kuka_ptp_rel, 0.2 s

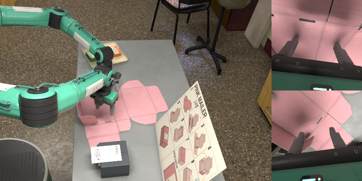R joints 105 36 -119 97 101 -62 5, 617 -174 892, 5 11 -99, 78 -63 -3, 63. L joints 74 21 -87 80 87 -67 148, 648 -5 818, 1 -36 -93, 100 2 0, 90. Torso joints 594. Base. Camera 512 -1129 1847, 18 73 -66, 98 -20 5

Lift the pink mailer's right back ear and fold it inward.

R: PTP_REL {A1 -0.52, A2 -2.61, A3 -1.20, A4 -5.95, A5 2.55, A6 -0.79, A7 12.28}
R: GRIP(84.2)
L: PTP_REL {A1 0.07, A2 0.00, A3 0.02, A4 0.06, A5 0.02, A6 -0.07, A7 0.06}
SET_torso({t1 -0.8})
